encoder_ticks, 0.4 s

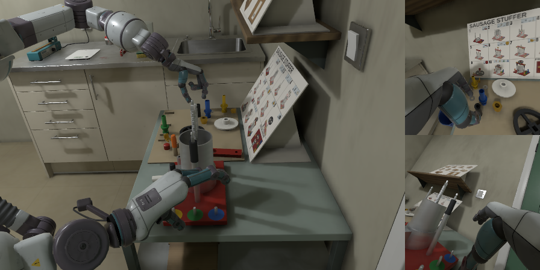R joints 86 67 -69 104 37 1 48, 822 -255 974, 54 51 -67, 63 28 72, 119, tips 21 -14 152, 30 130 154, 6 130 154. L joints 138 69 -121 109 55 -49 91, 778 391 942, 16 -29 -94, -88 -48 -1, 28, tips 21 -25 153, 22 -92 154, 9 -54 92. Torso joints 407. Base. Camera 875 -734 1419, -6 86 -51, 100 4 -6
3021,2813,1268,3227,2468,2064,2597,119,21,-14,152,30,130,154,6,130,154,3624,2838,670,3289,2677,1496,3081,28,21,-25,153,22,-92,154,9,-54,92,407,0,0,2048

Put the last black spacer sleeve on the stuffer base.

3020,2814,1270,3229,2468,2064,2596,119,21,-14,152,30,130,154,6,130,155,3595,2824,656,3284,2632,1519,3127,11,21,-38,153,23,-80,154,9,-54,92,407,0,0,2048
